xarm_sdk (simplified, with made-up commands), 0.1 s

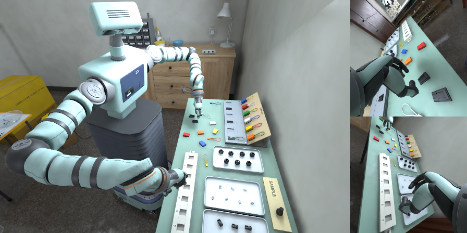R 503 -361 162, 1 0 -100, 50 87 1, 15, tips 14 20 91, 14 59 91, 5 36 62. L 394 158 44, 2 -2 -100, -51 86 -3, 15, tips 14 -20 91, 14 -59 92, 6 -36 62. Base. Camera 659 -618 688, -37 69 -62, 90 42 -6
right.set_servo_cartesian([502.5, -360.7, 162.3, 179.7, 0.2, 150.1])
right.set_gripper_position(157)
right.move_thumb(13.9, 20.0, 90.9)
right.move_index(14.4, 58.5, 91.3)
right.move_middle(5.0, 36.5, 62.1)
left.set_servo_cartesian([393.6, 157.6, 44.5, -178.5, 0.1, -149.3])
left.set_gripper_position(159)
left.move_thumb(13.9, -19.8, 90.5)
left.move_index(14.0, -58.6, 91.9)
left.move_middle(5.7, -36.3, 61.9)
base.move(0.0, 0.0, 0.0)

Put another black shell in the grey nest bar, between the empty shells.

right.set_servo_cartesian([502.7, -360.6, 162.3, 179.7, 0.2, 150.1])
right.set_gripper_position(159)
right.move_thumb(13.9, 19.4, 90.9)
right.move_middle(5.0, 36.5, 62.2)
left.set_servo_cartesian([387.5, 152.4, 31.2, -178.4, 0.2, -149.4])
left.set_gripper_position(165)
left.move_thumb(13.8, -19.0, 90.5)
left.move_index(14.7, -58.5, 91.9)
left.move_middle(5.7, -36.3, 62.0)
base.move(0.1, 0.2, 0.0)
